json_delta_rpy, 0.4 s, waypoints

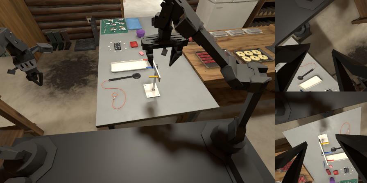R 256 -136 1198, 1 -3 -100, -4 100 -3, 66. L 312 388 1104, -3 2 -100, 75 66 -1, 51. Camera -130 -8 1503, 64 -6 -76, -10 -100 0

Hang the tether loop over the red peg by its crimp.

{"left": {"position": {"x": 11.8, "y": -76.1, "z": -48.1}, "rotation": {"roll": -0.9, "pitch": 1.0, "yaw": -40.2}, "grip": 0.65}}
